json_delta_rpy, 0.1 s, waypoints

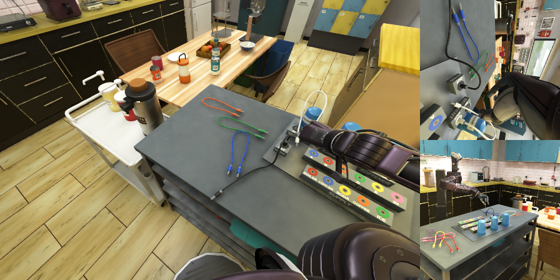R 344 -450 168, 38 -63 -68, 84 54 -3, 16, tips 12 19 104, 13 60 105, 6 36 62, -8 34 55, -18 33 50. Base. Head -20 50. Camera 121 -29 578, 61 -22 -76, -34 -94 0

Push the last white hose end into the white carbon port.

{"arm": {"position": {"x": 32.7, "y": -27.0, "z": -3.2}, "rotation": {"roll": 4.5, "pitch": 11.1, "yaw": -0.7}, "thumb": {"thumb_x": 0.2, "thumb_y": 0.1, "thumb_z": 0.0}, "index": {"index_x": -0.5, "index_y": 0.6, "index_z": -0.1}, "middle": {"middle_x": 0.0, "middle_y": -0.2, "middle_z": 0.0}, "ring": {"ring_x": 0.0, "ring_y": 0.1, "ring_z": -0.3}, "little": {"little_x": 0.2, "little_y": -0.1, "little_z": 0.0}}, "base": {"forward": -0.3, "left": -0.6, "turn_left": 0.0}}
